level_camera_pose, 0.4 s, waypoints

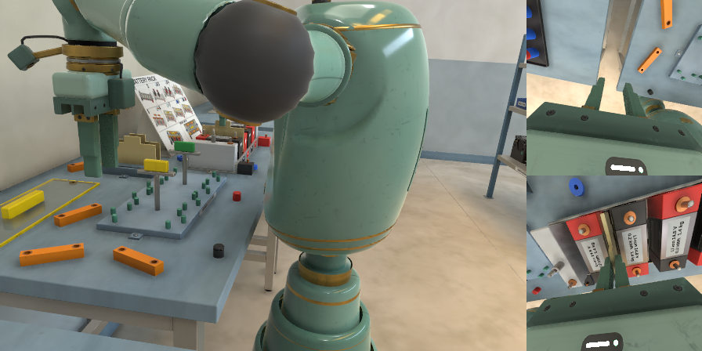R -124 260 1397, 1 100 -1, 15 1 99, 5. L -208 162 530, 0 100 1, 14 -1 99, 34. Base. Camera 397, 2 30 95, 100 -5 0
R469565599501600499515501599005 L448541382500600501514499599034 B500500500

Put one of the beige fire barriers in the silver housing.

R469571599500600499515501599000
